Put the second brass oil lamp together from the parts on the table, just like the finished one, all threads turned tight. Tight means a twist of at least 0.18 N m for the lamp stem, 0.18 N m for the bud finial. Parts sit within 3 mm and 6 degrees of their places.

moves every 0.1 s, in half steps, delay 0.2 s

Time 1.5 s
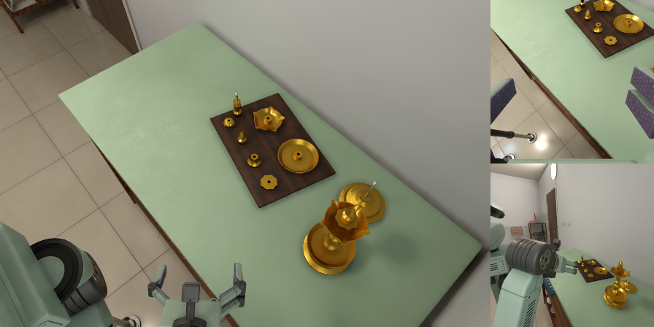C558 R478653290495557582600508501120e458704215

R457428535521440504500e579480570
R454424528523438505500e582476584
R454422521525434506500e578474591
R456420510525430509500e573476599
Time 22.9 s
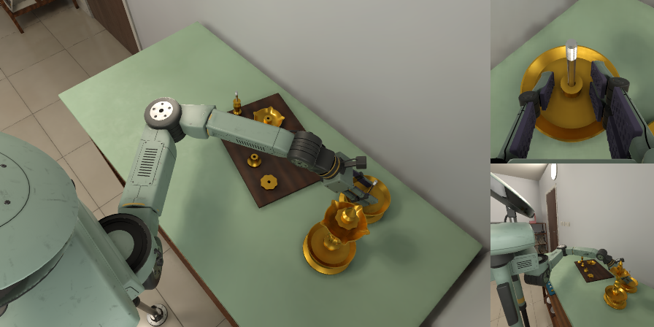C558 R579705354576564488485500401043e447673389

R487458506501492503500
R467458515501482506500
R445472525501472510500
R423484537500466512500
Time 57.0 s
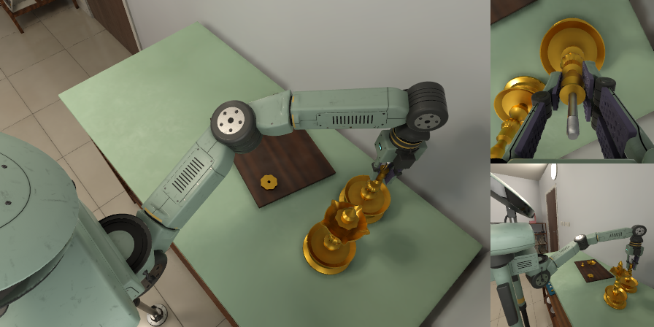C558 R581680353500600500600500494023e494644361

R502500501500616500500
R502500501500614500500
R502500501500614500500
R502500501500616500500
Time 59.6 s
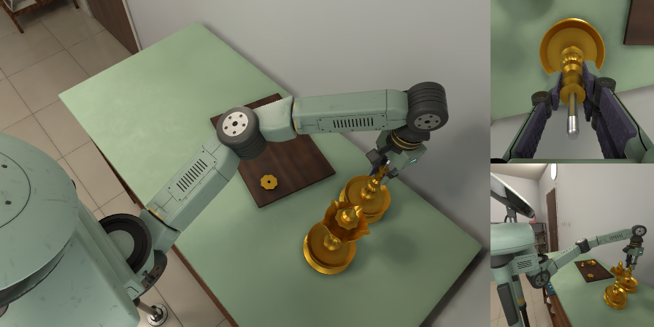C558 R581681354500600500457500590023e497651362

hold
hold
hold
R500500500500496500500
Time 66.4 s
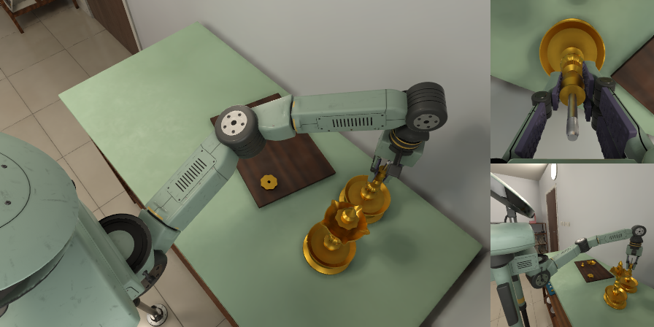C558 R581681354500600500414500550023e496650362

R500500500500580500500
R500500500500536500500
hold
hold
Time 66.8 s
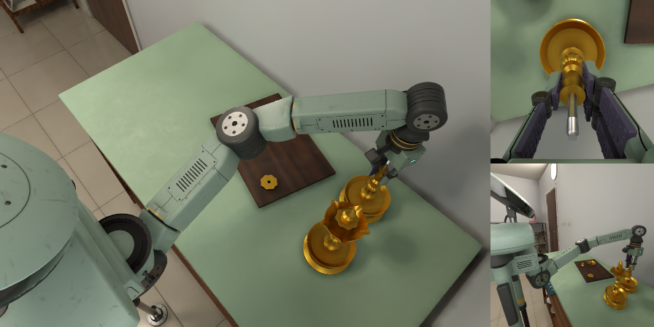C558 R581681354500600500462500592023e497651362

R500500500500498500512
hold
R500500500500500500500
hold
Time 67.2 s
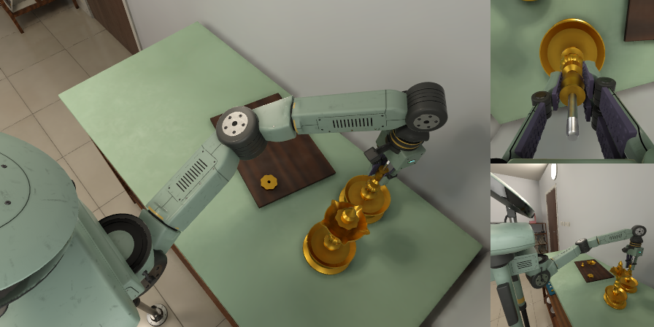C558 R581681354500600500463500593023e497651362

R500500500500498500500
R500500500500464500500
R500500500500420500500
R500500500500392500500
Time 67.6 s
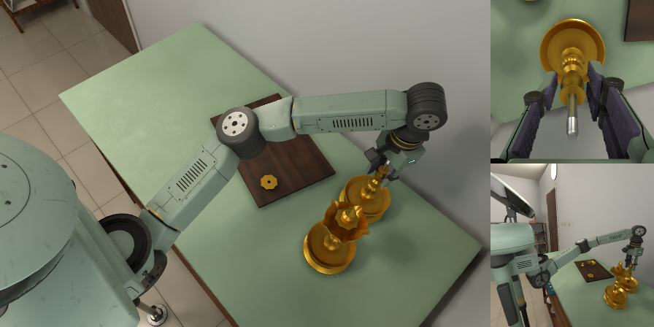C558 R581681354500600500460500592035e497651362

R500500500500386500500
R500500500500384500500
R500500500500384500500
R500500500500384500500
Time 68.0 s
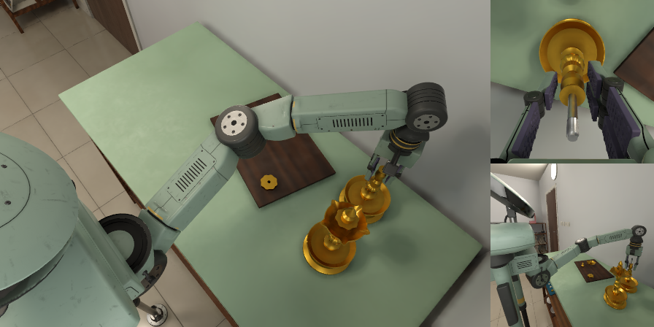C558 R581681354500600500409500541035e496650362

R499500502500386500500
R500500500500384500500
R500500500500386500500
R500500500500386500500
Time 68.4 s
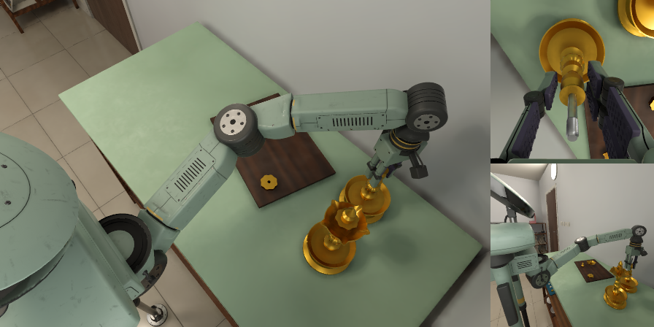C558 R581681354500600500408500460035e496648362

R500498500500386500500
R500500500500386500500
R500500500500384500500
R500500500500388500500
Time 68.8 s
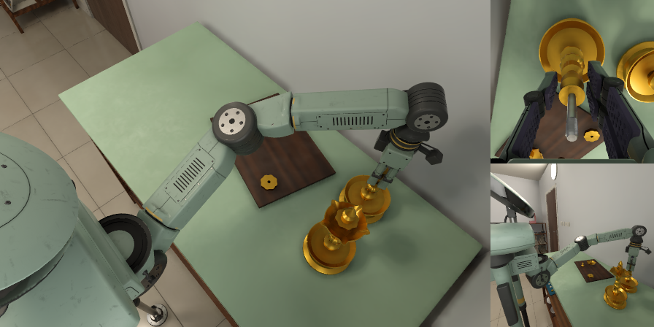C558 R581681353500600500456500410035e495646361

R499500502500386500500
R500500500500384500500
R500500500500386500500
R500498500500386500500e497494498
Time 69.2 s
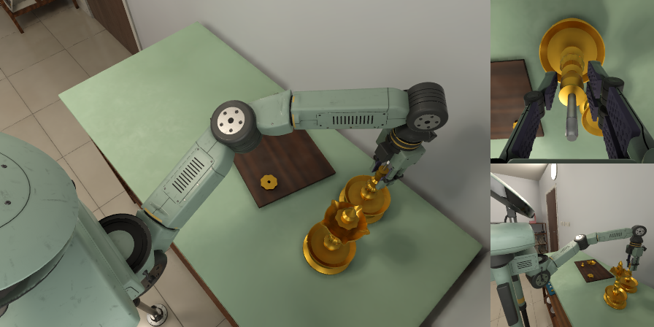C558 R581681354500600500545500411035e494643360

R500500500500384500500
R500500500500384500500
R500500500500384500500
R500500500500386500500
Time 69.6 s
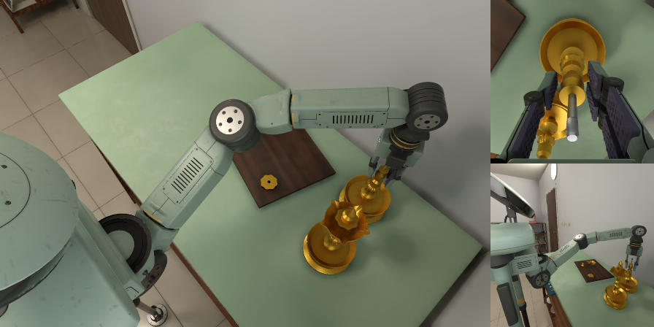C558 R581681354500600500596500472035e494642360

R500500500500386500500
R500500500500384500500
R500500500500388500500
R500498500500424500500
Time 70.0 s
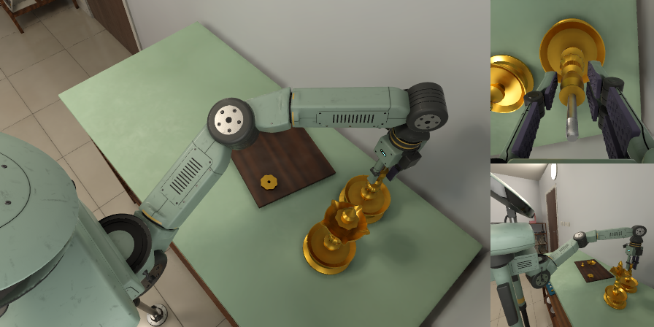C558 R581681354500600500586500551035e493639359

R500500500500466500500
hold
R500500500500500500465
hold
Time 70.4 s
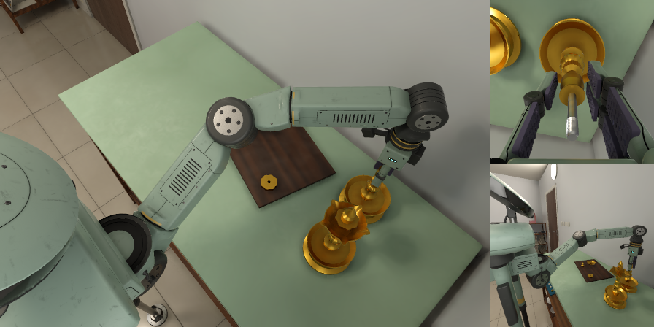C558 R581681354500600500555500584035e492636357

hold
hold
hold
hold
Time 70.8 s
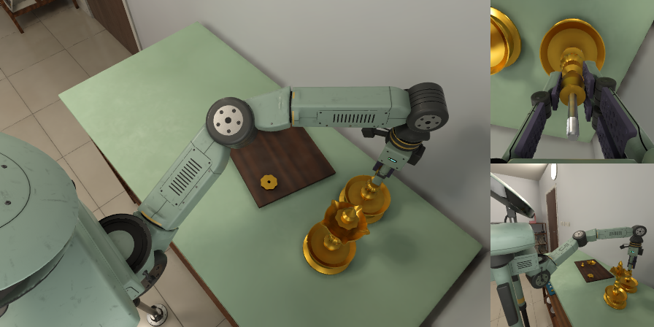C558 R581681353500600500555500584024e492636357

hold
hold
R500500500500502500500
R500500500500536500500
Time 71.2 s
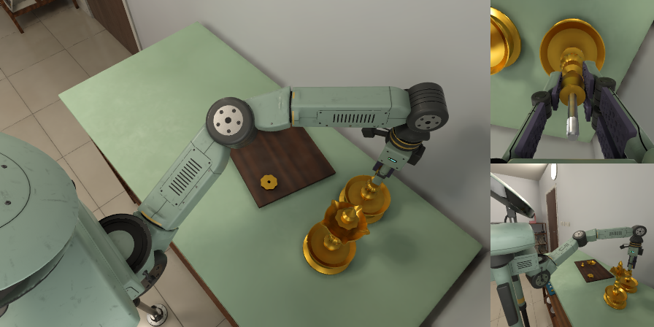C558 R581681354500600500555500584023e492636357

R500500500500580500500
R500500500500608500500
R500500500500614500500
R500500500500614500500
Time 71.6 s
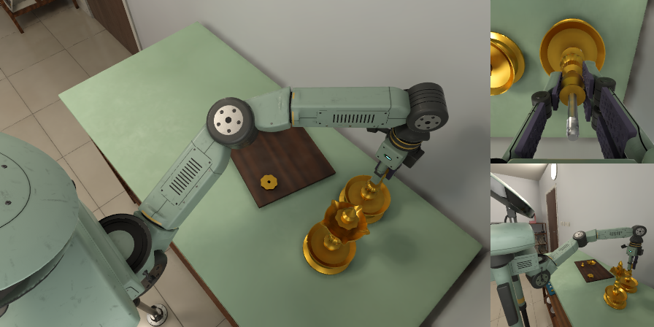C558 R581681354500600500575500566023e493637358

R500500500500616500500
R500500500500616500500
R500500500500616500500
R500500500500614500500
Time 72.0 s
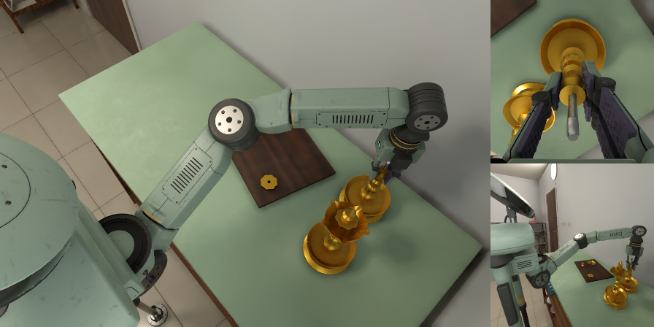C558 R581681354500600500598500480023e493640360

R500500500500616500500
R500500500500614500500
R500500500500616500500
R500500500500614500500
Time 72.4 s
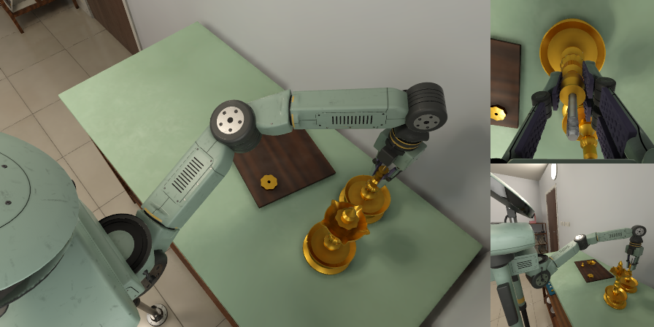C558 R581681354500600500561500421023e494643361

R500500500500614500500
R500500500500616500500
R500500500500616500500
R500500500500614500500
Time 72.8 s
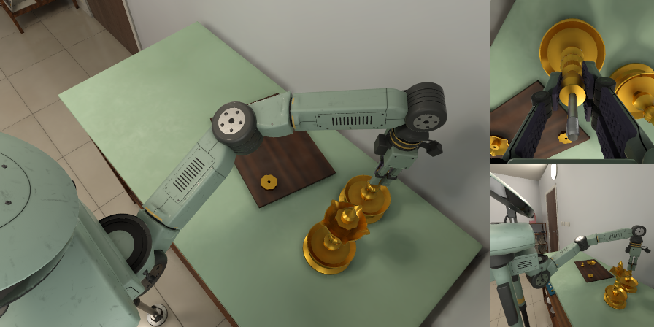C558 R581681354500600500474500404023e495646361

R500500500500614500500
R500500500500616500500
R500500500500616500500
R500500500500616500500
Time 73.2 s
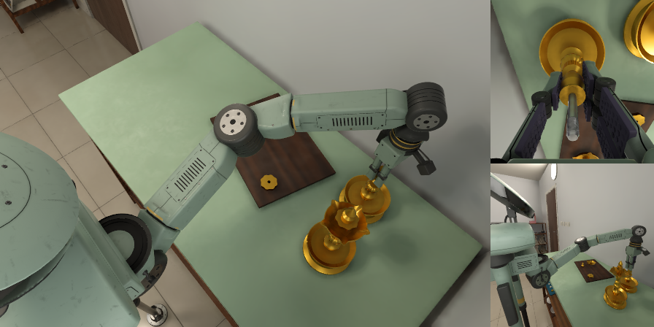C558 R581681354500600500412500453023e496648362

R500500500500614500500
R500500500500616500500
R500500500500616500500
R500500500500614500500
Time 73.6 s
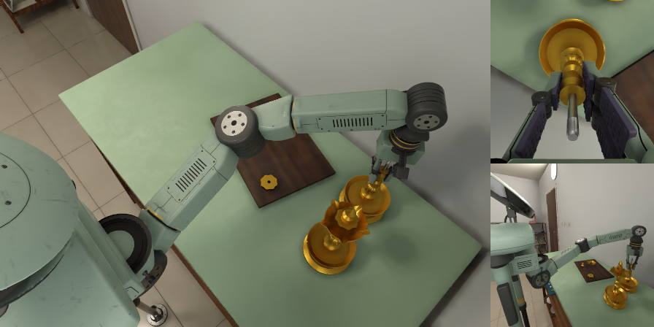C558 R581681354500600500405500532023e496650362

R500500500500610500500
R500500500500576500500
R500500500500534500500
hold
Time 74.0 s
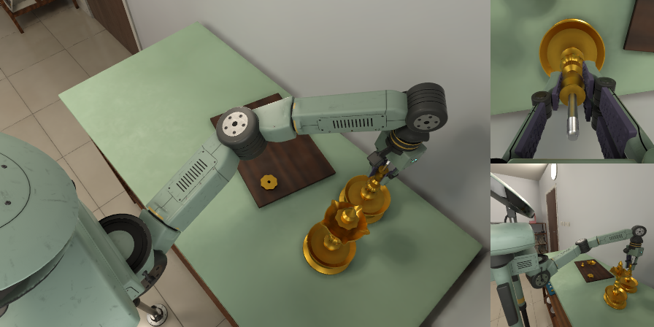C558 R581681353500600500457500590023e497651362

hold
R500500500500500500512
hold
hold
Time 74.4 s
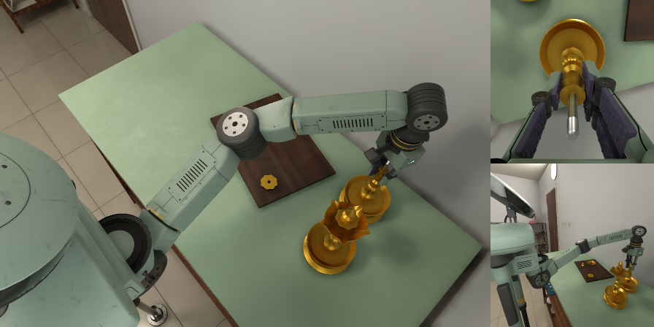C558 R581681353500600500463500593023e497651362

hold
R500500500500496500500
R500500500500462500500
R500500500500420500500
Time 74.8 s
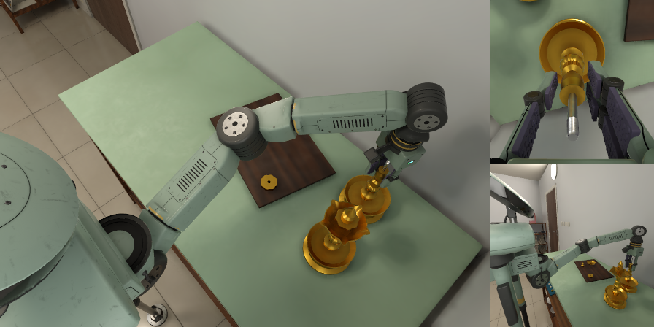C558 R581681354500600500463500593035e497651362

R500500500500394500500
R500500500500388500500
R500500500500384500500
R500500500500384500500
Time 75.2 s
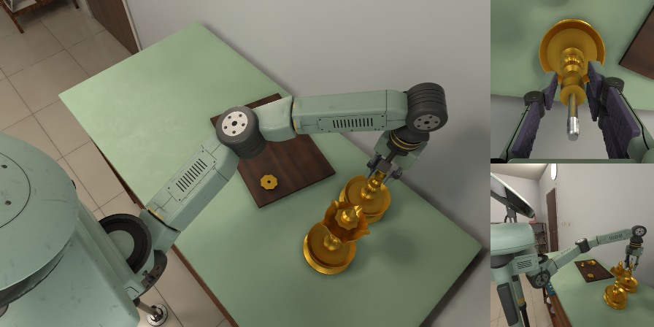C558 R581681353499600500419500559035e497650362

R500500500500386500500
R500500500500384500500
R499500502500386500500
R500500500500386500500
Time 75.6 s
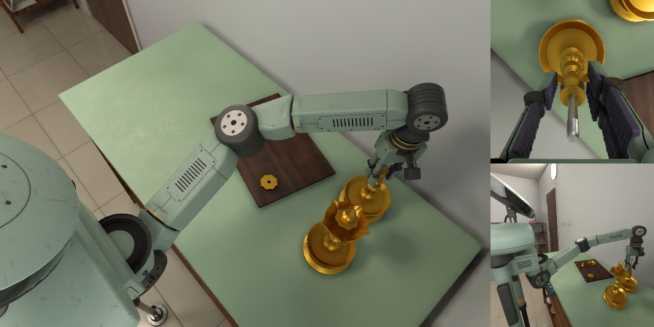C558 R581681353499600500402499480035e496649362

R500500500500386500500
R500500500500384500500
R500500500500386500500
R500500500500384500500
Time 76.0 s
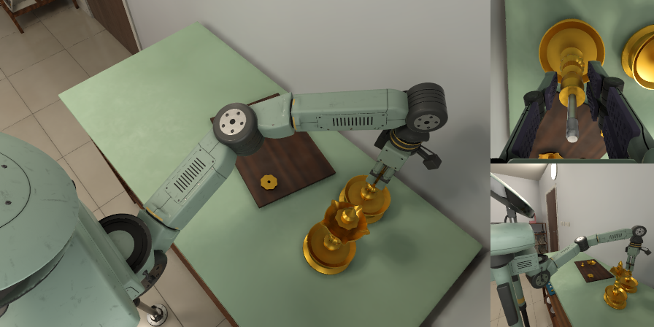C558 R581681353500600500447500415035e495647361

R500500500500384500500
R499500502500384500500
R500498500500386500500
R500500500500388500500
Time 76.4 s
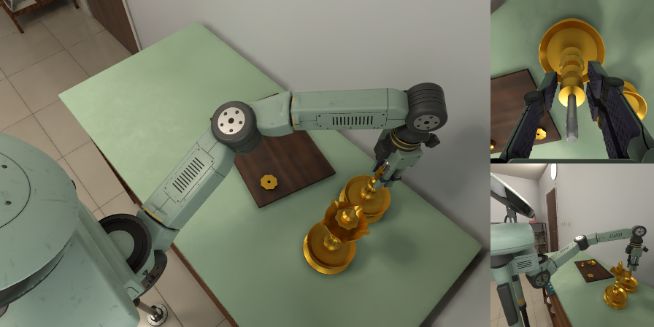C558 R581681354500600500527500404035e495644361

R500500500500388500500
R500500500500386500500
R500498500500384500500
R500500500500384500500e499492497
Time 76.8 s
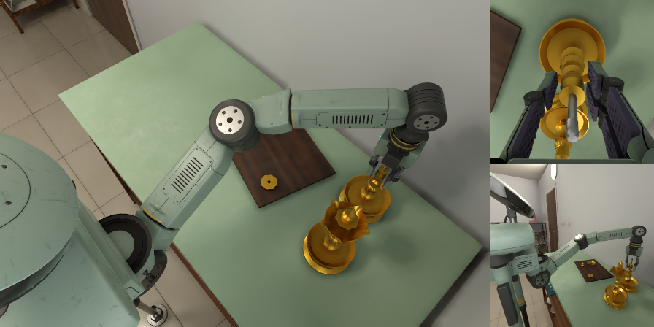C558 R581681354500600500588500453035e494642360

R500500500500384500500
R500502500500386500500
R500500500500386500500
R500500500500386500500
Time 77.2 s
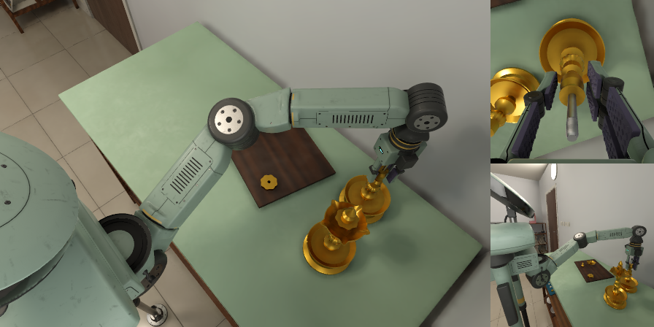C558 R581681354500600500595500532035e493640359

R500498500500424500500
R500500500500464500500
hold
R500500500500500500465
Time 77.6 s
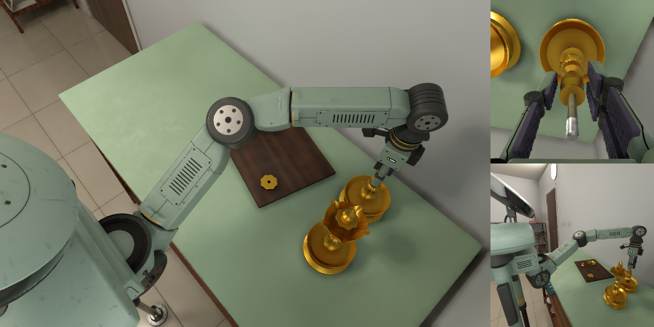C558 R581681354500600500556500583035e492637358

hold
hold
hold
hold
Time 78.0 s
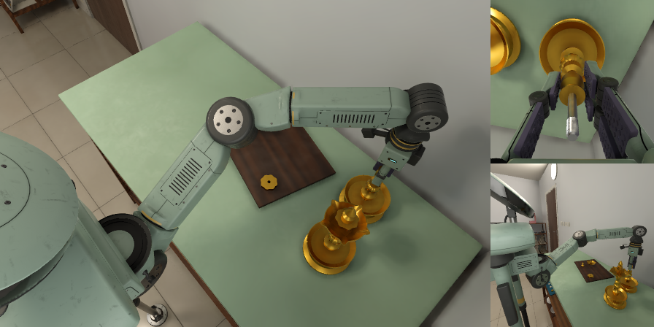C558 R581681353500600500555500583024e492637358

hold
hold
hold
R500500500500504500500
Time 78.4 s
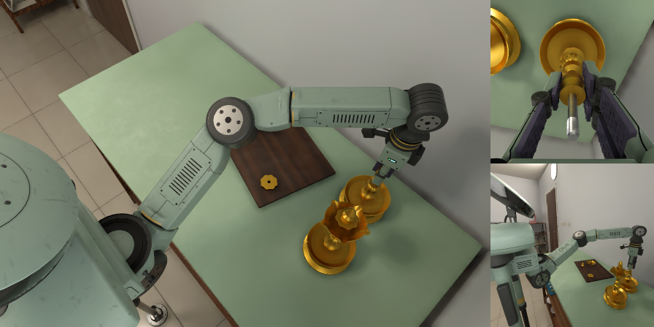C558 R581681353500600500555500583023e492637358

R500500500500536500500
R500500500500580500500
R500500500500608500500
R500500500500614500500
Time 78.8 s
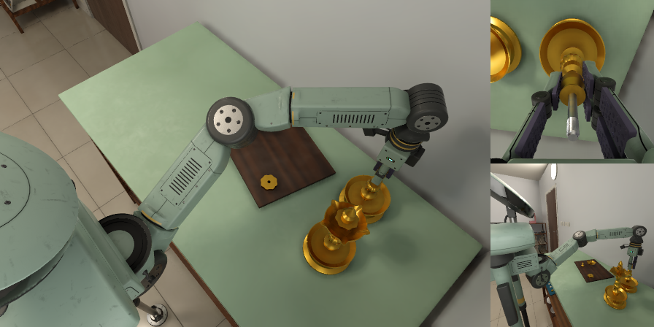C558 R581681353500600500569500573023e492637358

R500500500500612500500
R500500500500616500500
R500500500500614500500
R500500500500614500500
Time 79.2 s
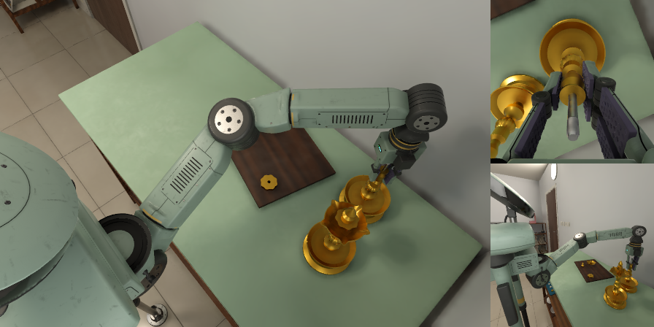C558 R581681354500600500600500500023e493640360

R500500500500614500500
R500500500500614500500
R500500500500614500500
R500500500500614500500
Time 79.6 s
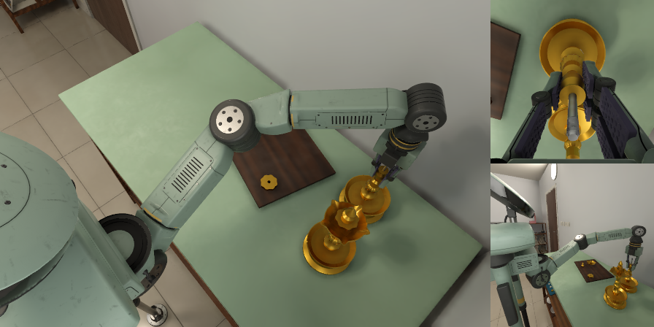C558 R581681354500600500568500427023e494643361

R500500500500614500500
R500500500500616500500
R500500500500614500500
R500500500500616500500
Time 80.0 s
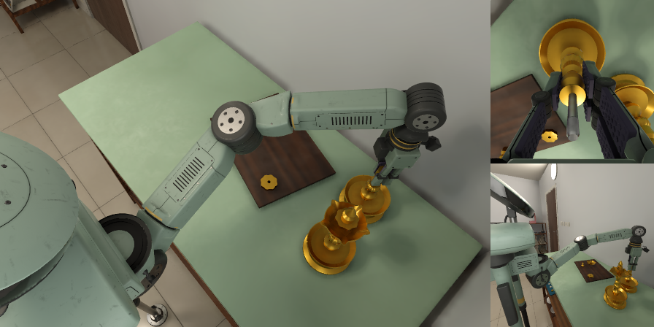C558 R581681354500600500494500400023e494645362

R500500500500614500500
R500500500500614500500
R500500500500616500500
R500500500500614500500
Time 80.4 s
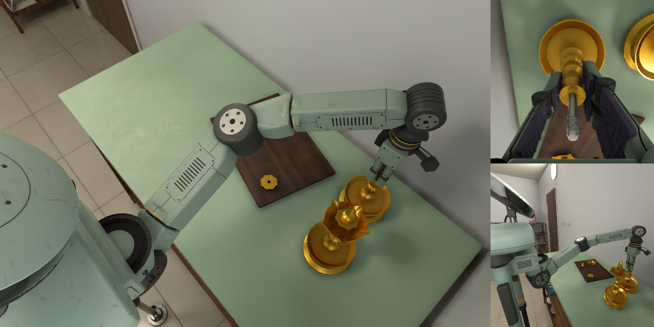C558 R581681354500600500423500436023e495648362

R500500500501616498500
R500500500501616498500
R500500500501616498500
R500500500500616500500
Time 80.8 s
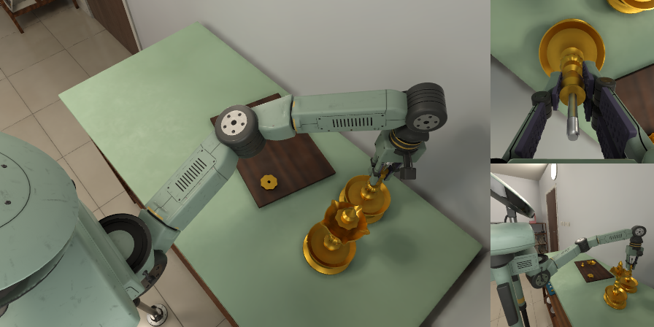C558 R581681354500600500401500512023e496649362

R500500500500616500500
R500500500500610500500
R500500500500580500500
hold
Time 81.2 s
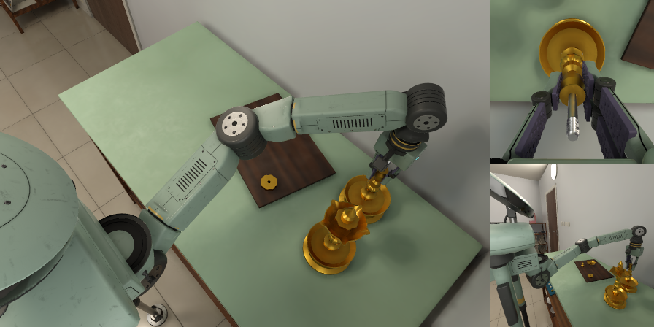C558 R581682354500600500441500581023e497651362

hold
R500500500500500500500
R500500500500500500512
hold
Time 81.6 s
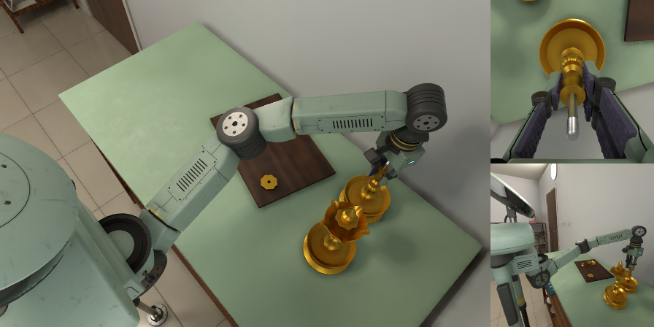C558 R581682354500600500463500593023e497651362

hold
hold
R500500500500498500500
R500500500500464500500
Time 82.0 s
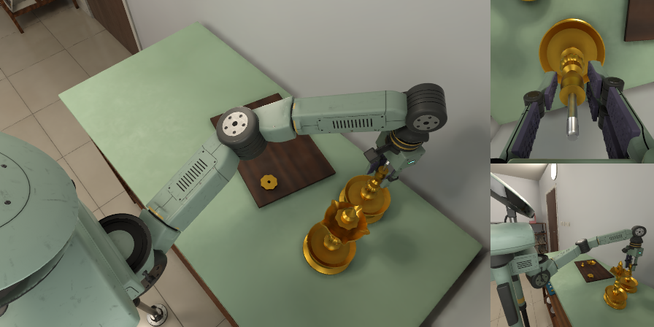C558 R581682354500600500463500593035e497651362

R500500500500420500500
R500500500500394500500
R500500500500386500500
R500500500500384500500
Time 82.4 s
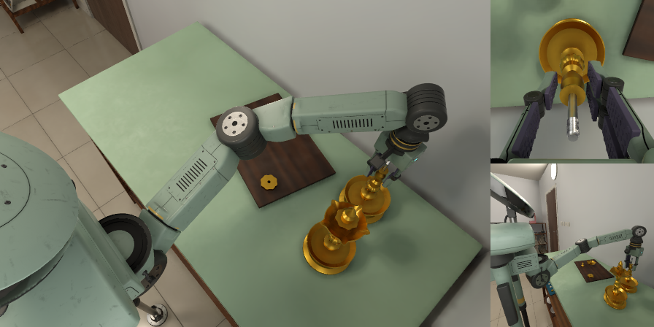C558 R581682354500600500433500574035e497651362

R500500500500386500500
R500500500500386500500
R500500500500386500500
R499500502500386500500
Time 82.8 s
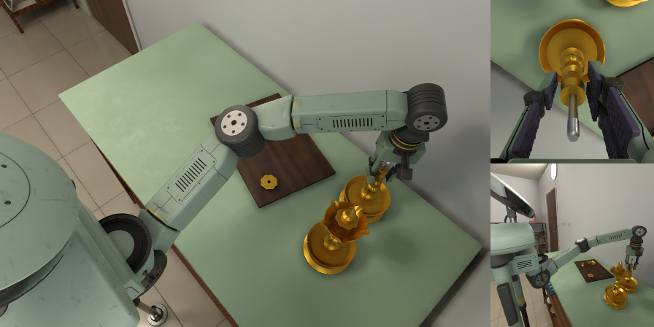C558 R581682353500600500400500502035e496649362

R500500500500388500500
R500500500500386500500
R500500500501386498500
R500500500500388500500
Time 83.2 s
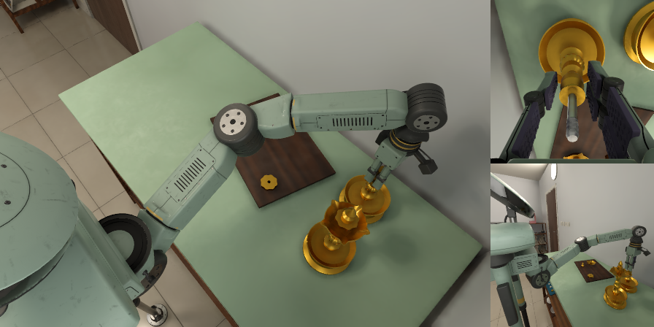C558 R581682353499600500430500429035e496647362

R500500500500386500500
R500500500500388500500
R499500502500388500500
R500498500500388500500e498496499
